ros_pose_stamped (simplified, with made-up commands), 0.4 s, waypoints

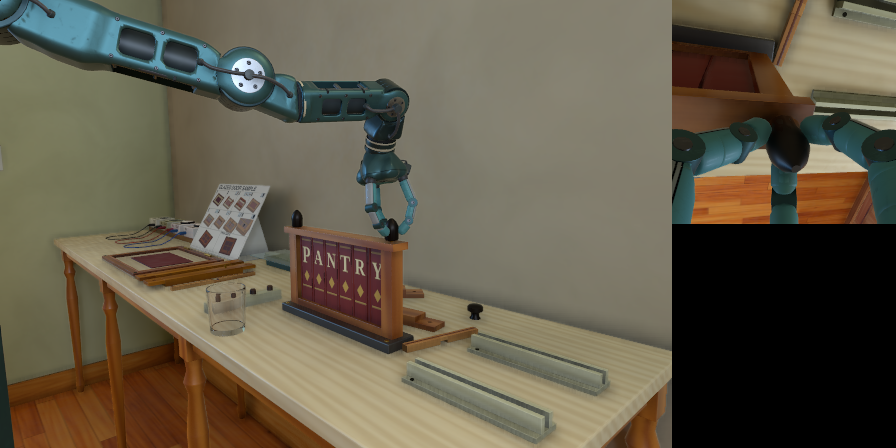R 608 304 239, 15 -17 -98, 42 -88 21, 22, tips 0 -19 152, 19 11 153, -15 9 151. Base. Camera 600 -591 364, -11 99 -13, 99 11 -2
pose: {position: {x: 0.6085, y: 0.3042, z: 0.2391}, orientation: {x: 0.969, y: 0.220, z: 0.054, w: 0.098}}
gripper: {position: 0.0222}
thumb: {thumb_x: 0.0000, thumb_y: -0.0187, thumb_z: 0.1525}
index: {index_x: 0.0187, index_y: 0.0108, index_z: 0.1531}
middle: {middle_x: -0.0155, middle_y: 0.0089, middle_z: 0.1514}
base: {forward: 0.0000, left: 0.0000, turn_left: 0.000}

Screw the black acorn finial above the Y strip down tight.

pose: {position: {x: 0.6108, y: 0.3057, z: 0.2389}, orientation: {x: 0.959, y: -0.264, z: -0.023, w: 0.103}}
gripper: {position: 0.0076}
thumb: {thumb_x: 0.0000, thumb_y: -0.0069, thumb_z: 0.1476}
index: {index_x: 0.0034, index_y: 0.0006, index_z: 0.1448}
middle: {middle_x: -0.0024, middle_y: 0.0019, middle_z: 0.1454}
base: {forward: 0.0002, left: 0.0000, turn_left: 0.000}
